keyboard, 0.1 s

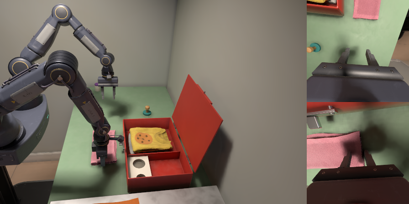R -185 798 771, -1 100 9, 17 9 -98, 40. L -217 653 1130, 2 99 -14, -99 0 -17, 51. Base. Camera 815, 4 51 86, 100 -7 0

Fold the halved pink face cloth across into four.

R> f1 w1 x5
